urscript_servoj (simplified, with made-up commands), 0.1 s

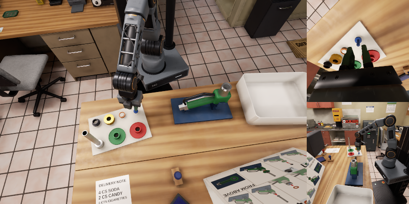R joints 37 6 117 0 57 0, 358 -224 79, 0 0 -100, 60 80 0, 22. Torso joints 428. Base. Camera 730 -246 741, -46 15 -87, 39 92 -5
servoj([0.6447, 0.1107, 2.0347, -0.0007, 0.9982, -0.0068])
rq_move(194)
set_torso([0.428])
set_base([0.000, 0.000, 0.0000])

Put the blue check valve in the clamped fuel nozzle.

servoj([0.6431, 0.1183, 2.0457, -0.0007, 0.9801, -0.0056])
set_base([0.000, 0.000, -0.0001])
